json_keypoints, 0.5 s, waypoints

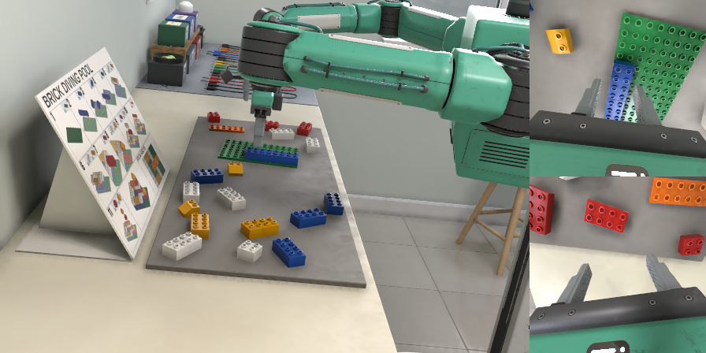R 643 -385 89, 0 0 -100, 85 53 0, 78. L 562 -71 69, 1 0 -100, 18 -98 0, 46. Base. Camera 239 1287 523, 20 -91 -37, -96 -25 10
{"right": {"points": [643.7, -385.0, 208.8, 601.6, -411.4, 89.0, 685.2, -359.3, 88.7]}, "left": {"points": [561.4, -71.2, 189.0, 568.2, -103.5, 69.0, 556.1, -38.2, 69.1]}, "base": [0.0, 0.0, 0.000]}

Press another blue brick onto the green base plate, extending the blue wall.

{"right": {"points": [643.7, -384.6, 209.0, 601.6, -411.1, 89.2, 685.2, -359.0, 88.8]}, "left": {"points": [602.1, 38.7, 205.2, 617.1, 8.9, 85.2, 586.9, 68.1, 85.1]}, "base": [0.3, -0.4, -0.001]}
